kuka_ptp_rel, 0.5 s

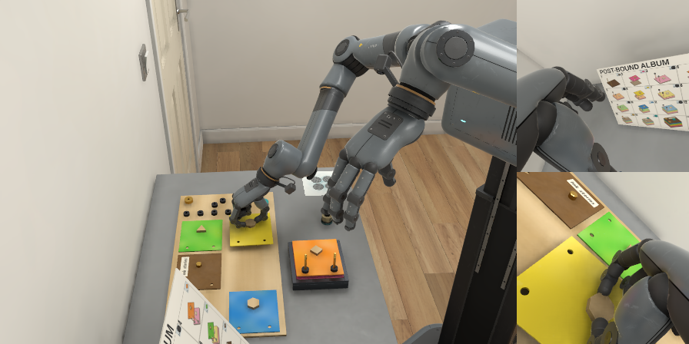R joints -14 70 -31 102 8 -37 83, 439 -465 873, 0 1 -100, 90 -43 -1, 13, tips 17 24 109, 25 64 110, 6 44 67, -13 40 59. L joints 98 57 -64 86 -102 85 -129, 604 60 1367, 0 0 -100, -100 0 0, 96, tips 17 13 122, 29 -106 123, 6 -107 125, -18 -107 121. Torso joints 817. Base. Camera 1103 476 1858, -49 -66 -58, -79 61 -3

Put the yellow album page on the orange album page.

R: PTP_REL {A1 -2.88, A2 7.05, A3 2.72, A4 7.73, A5 3.06, A6 -2.60, A7 2.65}
R: GRIP(0.0)
R: SET_middle({middle_x 0.0, middle_y 0.5, middle_z -1.6})
R: SET_ring({ring_x -0.1, ring_y 1.7, ring_z -2.9})
L: PTP_REL {A1 -0.11, A2 0.28, A3 0.05, A4 0.37, A5 0.03, A6 -0.05, A7 0.11}
